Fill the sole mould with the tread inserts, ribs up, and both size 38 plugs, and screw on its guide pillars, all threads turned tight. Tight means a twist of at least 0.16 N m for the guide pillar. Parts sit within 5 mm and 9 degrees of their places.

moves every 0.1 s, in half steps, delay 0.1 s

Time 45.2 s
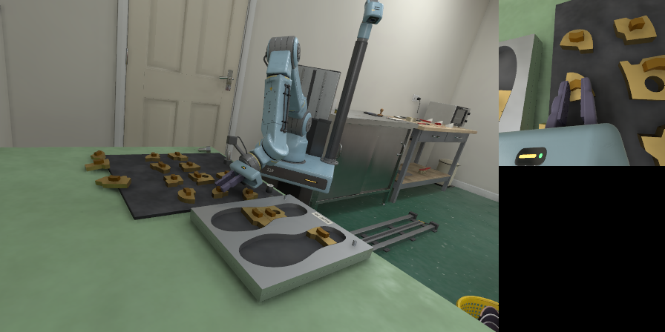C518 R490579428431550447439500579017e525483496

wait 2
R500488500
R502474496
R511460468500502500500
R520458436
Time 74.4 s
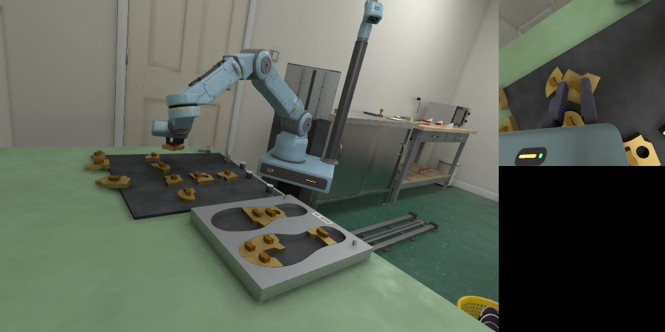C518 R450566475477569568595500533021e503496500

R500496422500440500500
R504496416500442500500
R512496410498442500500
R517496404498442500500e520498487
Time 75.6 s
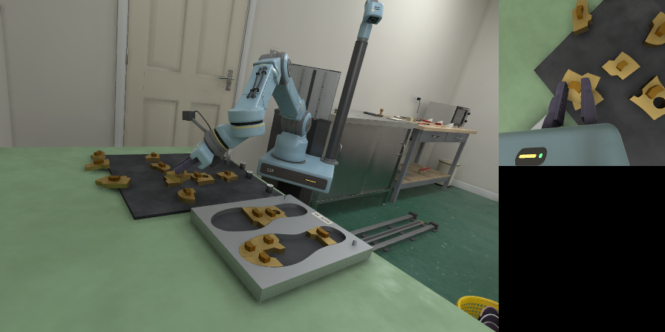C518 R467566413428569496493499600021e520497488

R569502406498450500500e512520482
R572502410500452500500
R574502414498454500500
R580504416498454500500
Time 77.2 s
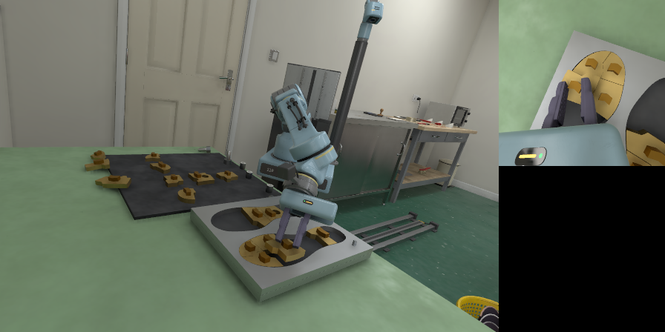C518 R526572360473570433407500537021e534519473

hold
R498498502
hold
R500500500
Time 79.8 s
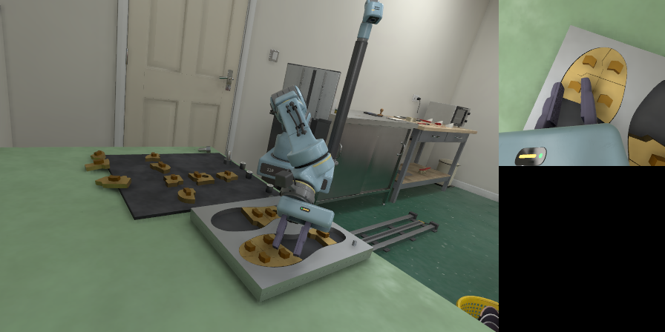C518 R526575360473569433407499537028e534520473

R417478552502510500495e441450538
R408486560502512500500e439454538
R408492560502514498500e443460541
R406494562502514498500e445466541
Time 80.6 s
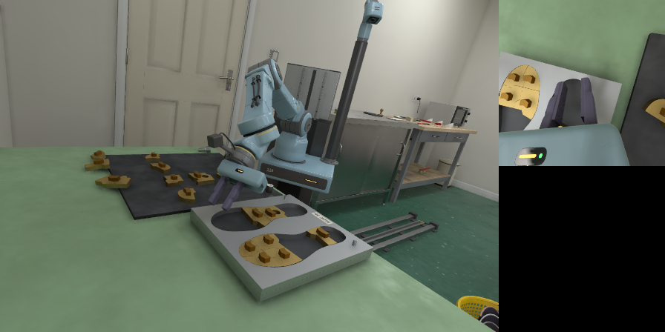C518 R489569383463571441414499552023e512503489

R408498562502512498500
R408500562502512498500e455490543
R410498560502514498500e457494541
R406500562502514498500e459496541
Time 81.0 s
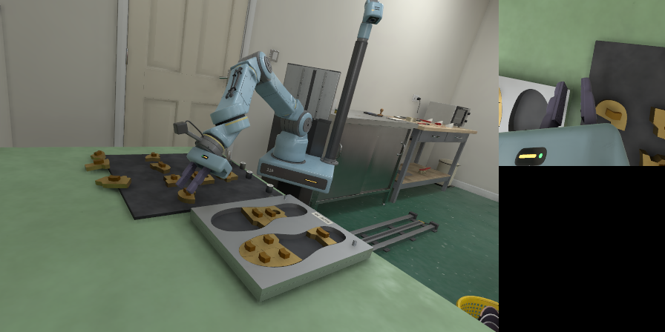C518 R469569396459573445420499560023e503499498

R408500562502512500500e461498541
R408500564502512500500
R408500564502514498500
R408502564500514498500
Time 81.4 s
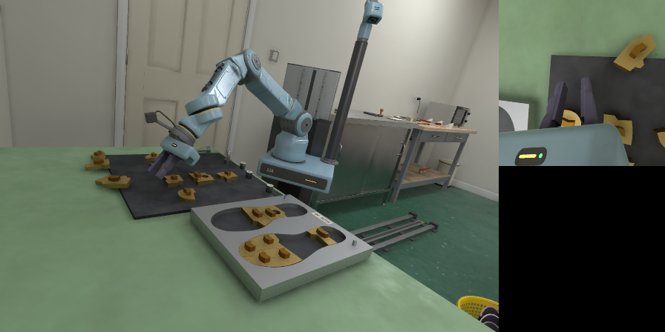C518 R449569410454574451426499567023e494499507

R408504564500514498500
R408502566502514498500
R410502566502512498500
R410502564500512500500e461522539
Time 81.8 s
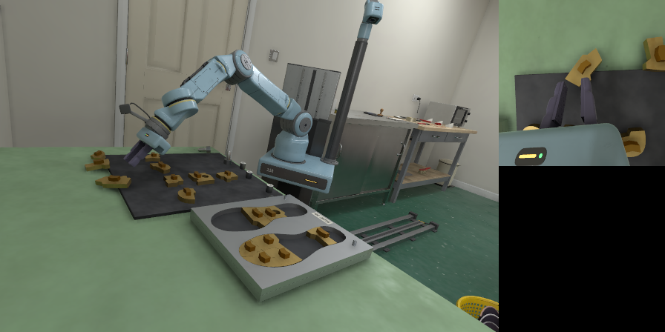C518 R432569422451575455433500574023e487501515

R410506564500514500500
R410508564500514498500
R422508556500510498500
R443508543500508500500
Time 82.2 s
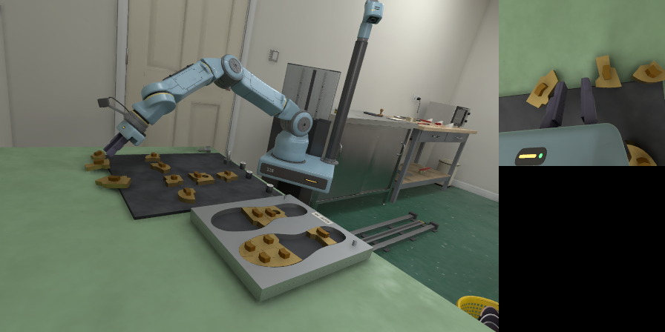C518 R410571438447576461441500581023e479506522

R467508523500506500500
R486504510
hold
hold
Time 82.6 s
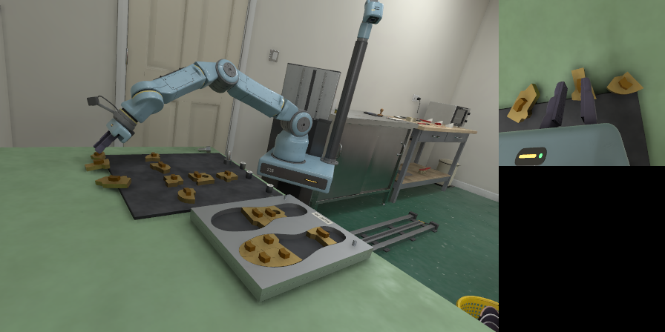C518 R401572444446576464445500583023e476510525

R500500500
R500510500502500500500
R502528500504500500500
R502538500504498500500
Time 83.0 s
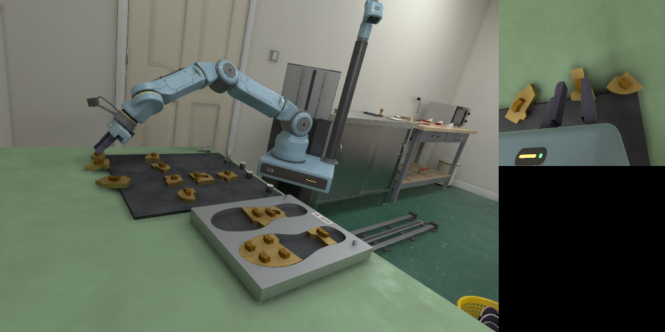C518 R401574444446576464445499583023e476510525

R502532500
R500520500
R502512498
R500506498
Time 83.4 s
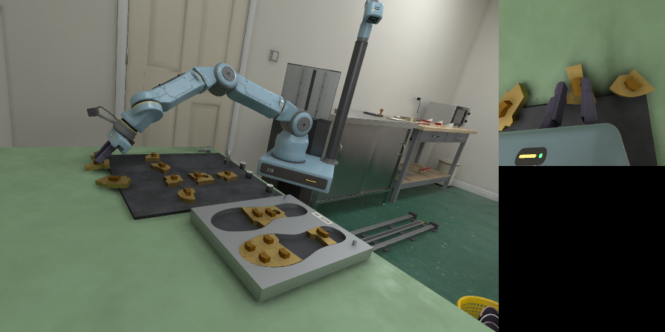C518 R402580444446576465444498583023e475513523

hold
R500502500
R502500500500500500477
hold
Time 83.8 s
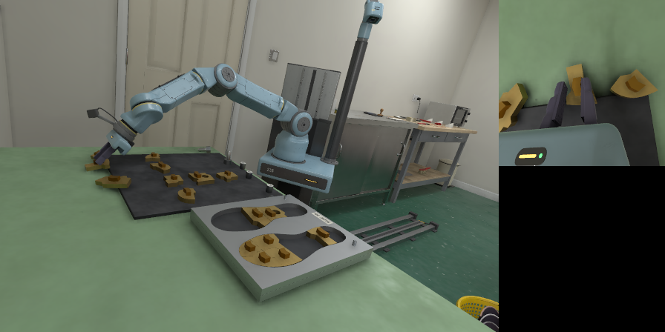C518 R402580444446577465444498583023e475514523

hold
hold
hold
hold
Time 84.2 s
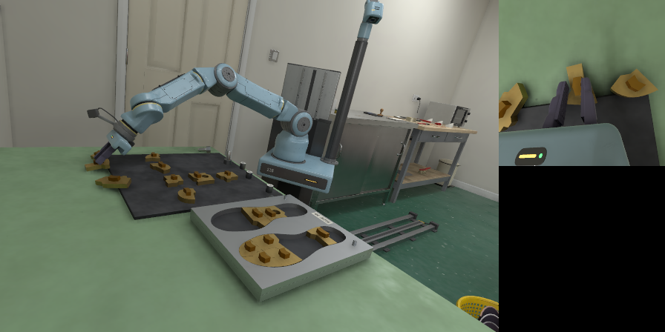C518 R402580444446576465444498583016e475514523

hold
hold
hold
hold
R500476502
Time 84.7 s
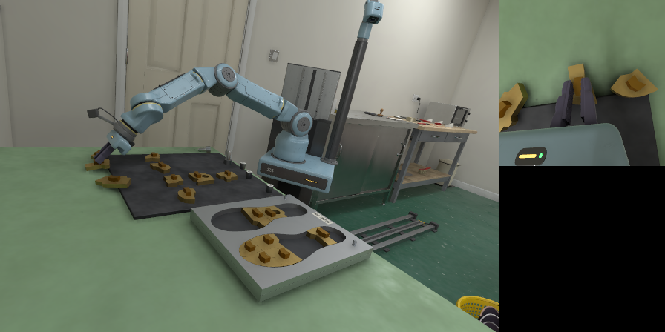C518 R402580444446576465444498583013e475514523

R504454500
R534444499502504496500
R568452500506508492500e528434505
R592464500508510492500
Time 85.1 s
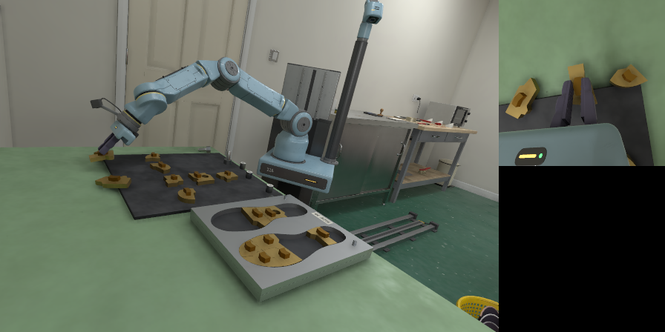C518 R407572444447578467446498584013e477508524

R598478501510510492500
R602488501510512494500
R600490501508514496500
R602494499508514500500
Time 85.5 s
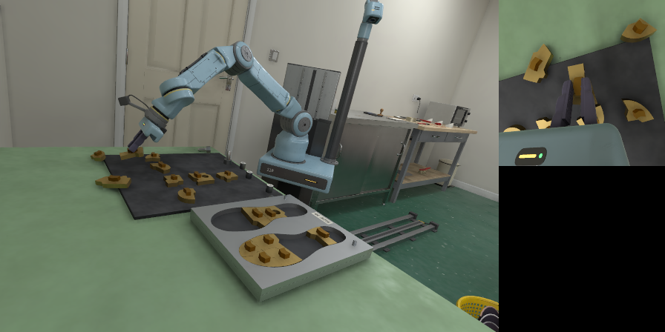C518 R428567444448582477453495588013e487493522

R602496495508514504500e557458473
R600498491504514508500
R598502487502512510500
R597504477498510514500
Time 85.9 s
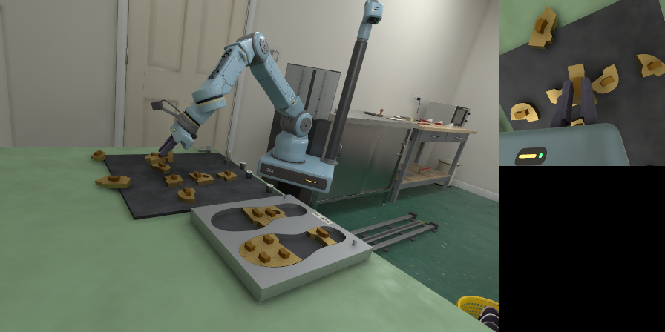C518 R449567443443581485462490592013e499483516

R593508470494508516500
R591512464490504516500e553494457
R589514460486502516500e547502457
R587522454484500516500e547512453
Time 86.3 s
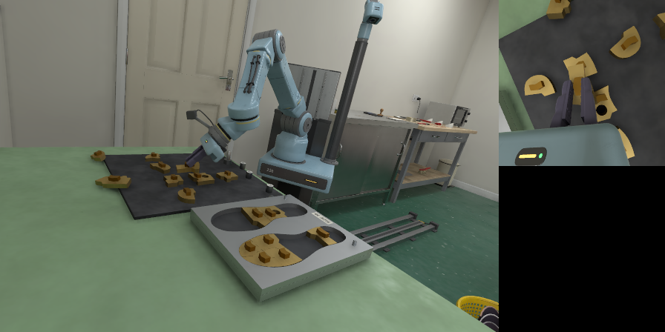C518 R470569436433573484468491594013e513479507

R579528454482498514500
R557534465486498508500
R533530479492498504500
R512520490
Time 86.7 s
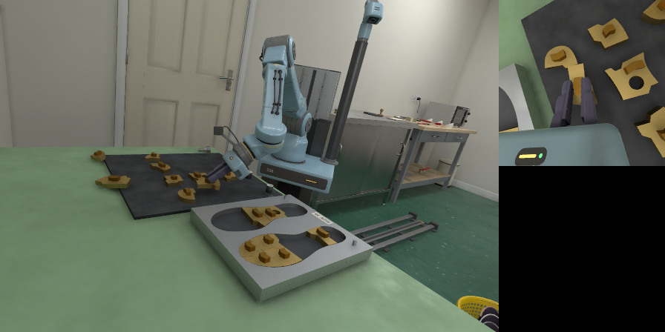C518 R484575428428565475467499594013e521483498

R504506498
hold
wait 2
R500502502
R500506500
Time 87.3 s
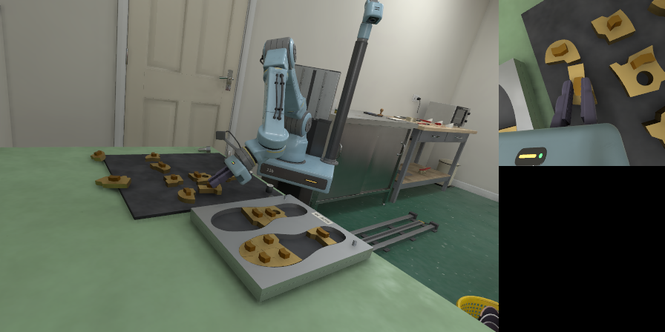C518 R485577427428565475467500594013e522485496

R500508500
R500508500
R500508502
R500508500
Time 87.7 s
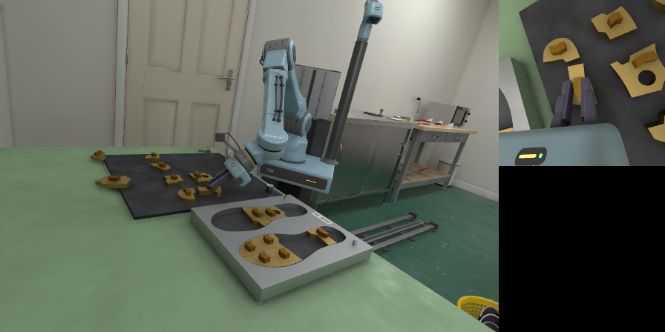C518 R485578427428565475467500594013e522486495

hold
R500500500
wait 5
R500500500500500500510
R500500500500500500507
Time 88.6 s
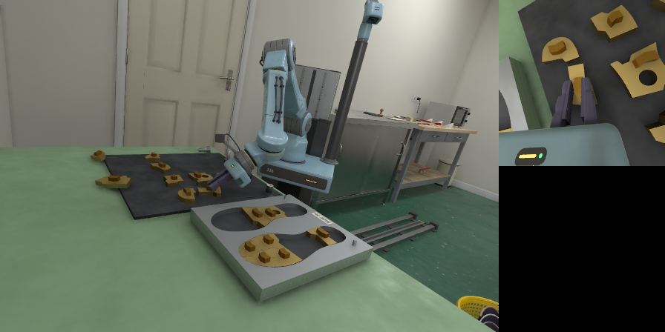C518 R485579427428564475467500594013e522486495

hold
hold
hold
R500500502
R500498502
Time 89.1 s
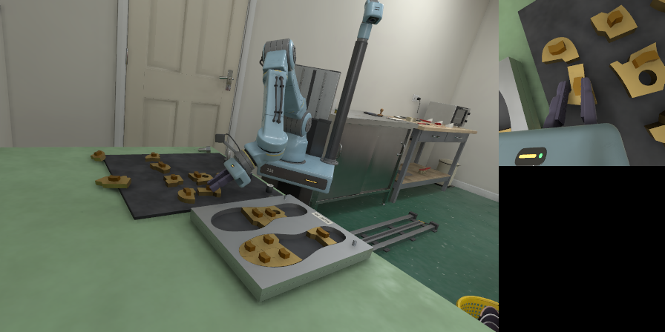C518 R485579427428564475467500594020e522486495

R500486504
R498472506500504498500
R491464524502520490500
R485466542505536480515
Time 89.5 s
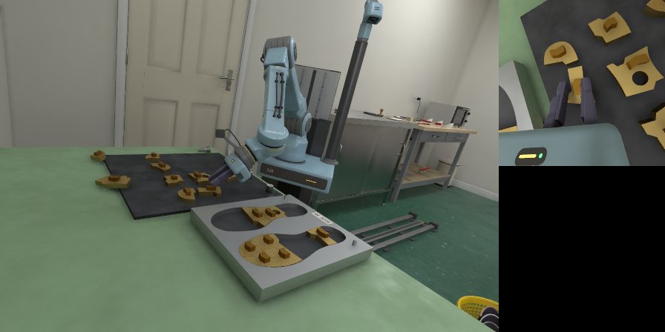C518 R485575429428565477470500595020e522484497

R489476548505546474500
R497486546503550472500
R505492540501550472500
R507494534499548472500e474504513
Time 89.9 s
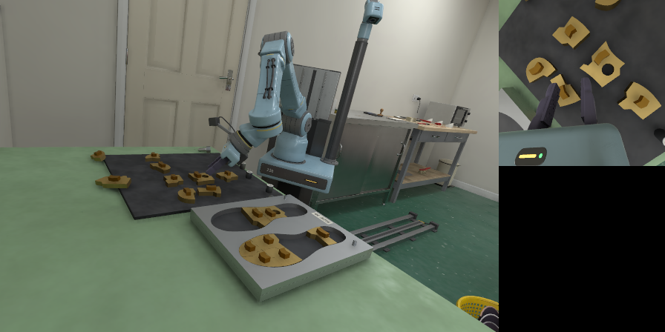C518 R483570439438579502504501600035e520480501

R513496524495550472500e472508511
R516498516493550474500
R520498507491548474500
R520500497489548476500
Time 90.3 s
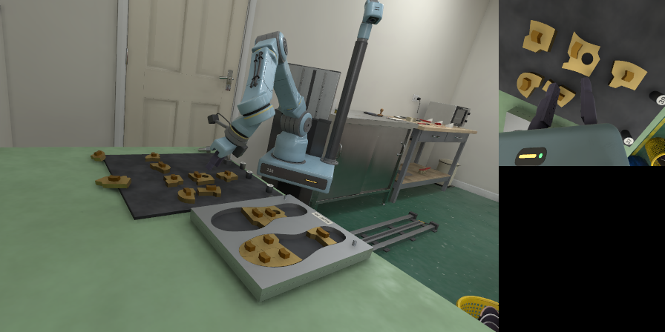C518 R486569444459590517540500592035e515481504

R518500488485550476500
R519502478483550478500
R513502470483548480500
R511504462480548481500
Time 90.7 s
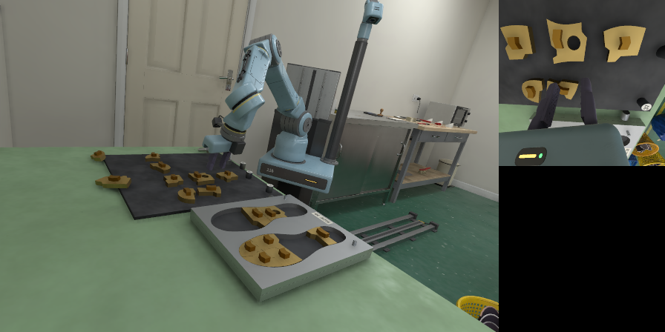C518 R490570440483597517571500570035e510484504

R503506458478550483500
R497508452476548485500e474528497
R495510458480538489500e478526497
R493512472486524496500e486518496
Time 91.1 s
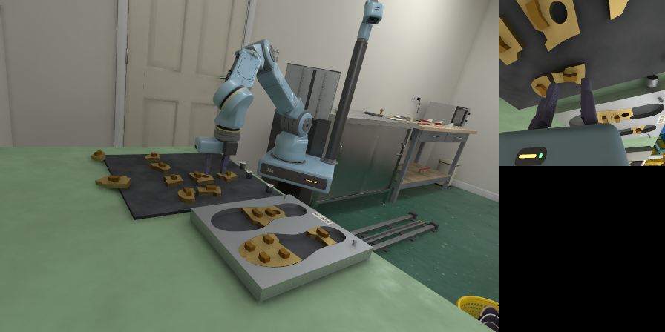C518 R491571431498600504591500541035e506490503

R496508486494512498500
hold
R500500500
hold
R500504500
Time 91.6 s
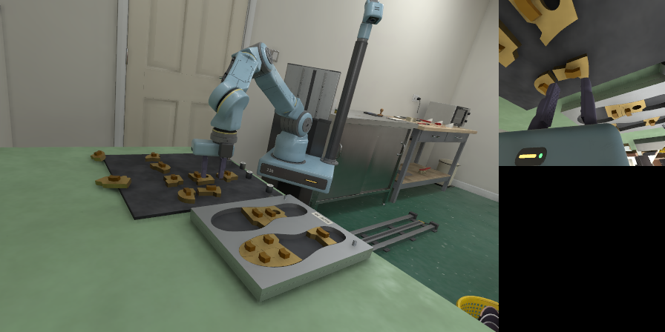C518 R490572428500600500594500533035e504492502

R500520500500504500500
R500536498500508502500
R500536498500506502500
R500526500500502500500
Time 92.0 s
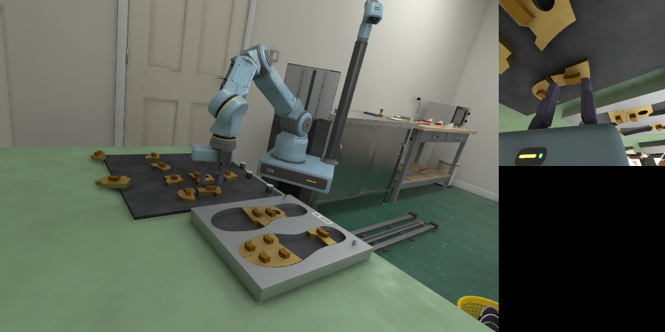C518 R490578428499600500595500530035e504494501

R498516500
R498508500
R498504500
hold
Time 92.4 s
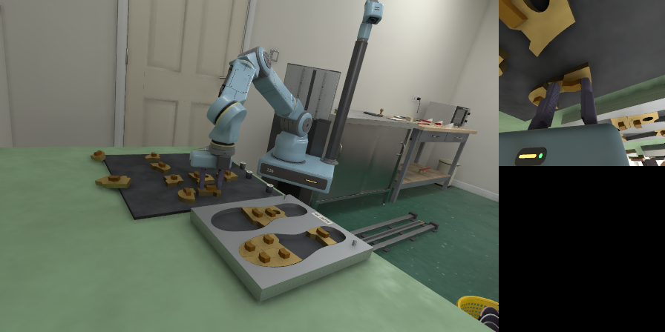C518 R490581428500600500596500530035e503496500

R500500500500500500465
hold
hold
hold
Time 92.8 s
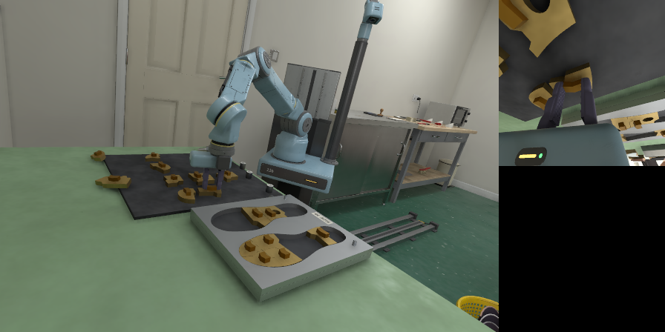C518 R490581428500600500596500529026e503496500

hold
hold
R500488498
R504474498500504500500
R526460489500520500500
